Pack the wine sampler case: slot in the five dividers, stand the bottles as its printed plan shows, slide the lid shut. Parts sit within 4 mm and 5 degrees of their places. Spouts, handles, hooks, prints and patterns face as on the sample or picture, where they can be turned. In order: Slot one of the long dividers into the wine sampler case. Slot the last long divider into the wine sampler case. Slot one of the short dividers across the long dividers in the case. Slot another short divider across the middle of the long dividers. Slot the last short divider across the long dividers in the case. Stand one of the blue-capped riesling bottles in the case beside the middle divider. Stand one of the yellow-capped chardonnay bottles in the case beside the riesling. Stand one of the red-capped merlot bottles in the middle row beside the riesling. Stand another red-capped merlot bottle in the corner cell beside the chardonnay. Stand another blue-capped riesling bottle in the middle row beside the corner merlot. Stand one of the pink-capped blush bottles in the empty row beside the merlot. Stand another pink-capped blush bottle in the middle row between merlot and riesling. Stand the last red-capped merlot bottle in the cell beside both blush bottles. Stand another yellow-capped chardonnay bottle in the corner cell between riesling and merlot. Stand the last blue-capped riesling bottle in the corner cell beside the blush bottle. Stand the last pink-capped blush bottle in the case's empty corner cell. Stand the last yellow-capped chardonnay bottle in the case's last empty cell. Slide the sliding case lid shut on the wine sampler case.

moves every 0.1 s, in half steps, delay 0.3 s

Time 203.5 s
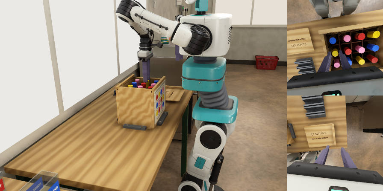C520 R556600699500600500548500588050e628548698 L500605608500600500470500405033e482508540

R475572504 L464492407e490492406
R484590504 L464496404e494500399
R492598502 L464498404e502504399
R500592500 L462498403499500502504e508508396
R500576500 L462496403e514512397
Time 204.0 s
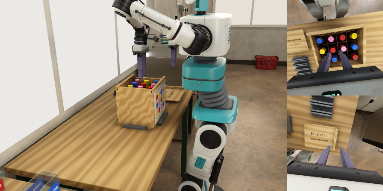C520 R547614701501600500530500595044e621544701 L492598588500600501470501405037e481504515

R500554500 L464498404e521518401
R500530500 L464498404e527524402
R500512500 L464498404498500499504e533528405
L462496403e538532411
L462498403e541546415
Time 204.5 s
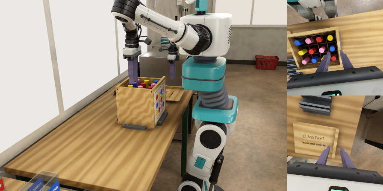C520 R547635701501600500530500595044e618543703 L482597561500600501470501405041e486509485

L462498403e545554420
R500500500 L463498406497500501504e545552431
L466496412e544544445
L472498430e535534460
L479498453e521528475
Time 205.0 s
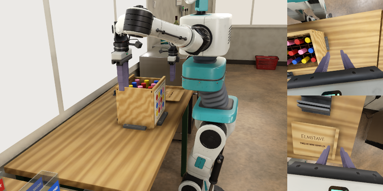C520 R547635701500600500530500595044e618543703 L472596534501600501470501405049e498522461

L486498473e509520489
L495500488e501510498
Le499498502
hold
hold
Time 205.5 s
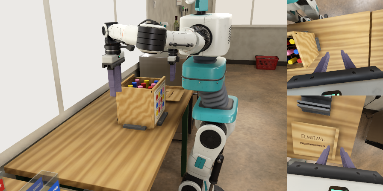C520 R547635701500600500530500595044e618543703 L466596520500600501470501405049e504530455

hold
R500510500
R502522501500500500496
R502534501
R500542500500500500489
